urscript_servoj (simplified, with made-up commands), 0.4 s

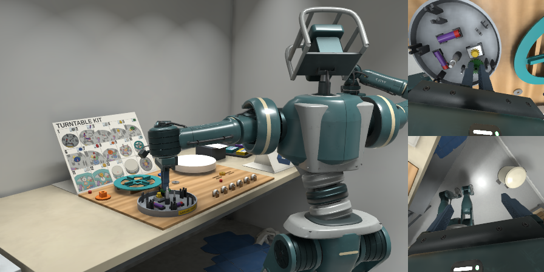R joints 124 74 -93 126 -63 108 -123, 307 -293 263, -1 0 -100, 0 -100 0, 110. L joints 96 111 -102 123 -95 86 -72, 255 480 66, 0 -1 -100, 99 10 0, 12. Torso joints 387. Base. Camera -1096 687 531, 95 -25 -20, -25 -97 1
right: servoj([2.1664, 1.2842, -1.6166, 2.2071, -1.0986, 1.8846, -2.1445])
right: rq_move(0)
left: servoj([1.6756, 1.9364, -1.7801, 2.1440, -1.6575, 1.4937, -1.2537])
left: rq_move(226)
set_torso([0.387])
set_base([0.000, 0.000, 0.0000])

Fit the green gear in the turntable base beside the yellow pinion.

left: servoj([1.6500, 1.9288, -1.8187, 2.1364, -1.6827, 1.4350, -1.2501])
left: rq_move(255)
set_base([0.000, 0.000, 0.0001])
